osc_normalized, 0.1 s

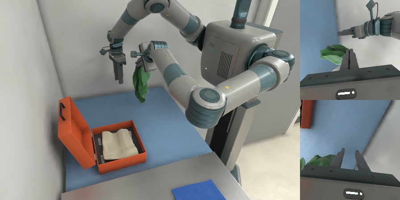R 513 -378 168, 0 0 -100, 5 -100 0, 44. L 446 -248 309, -7 -82 -57, -5 -57 82, 3. Base. Camera 883 617 749, -42 -71 -57, -87 50 2

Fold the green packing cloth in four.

[0.000, 0.000, 0.000, 0.000, 0.000, 0.000, 0.32, 0.000, 0.000, 0.000, 0.000, 0.000, 0.000, 0.99, 0.000, 0.000, 0.000]
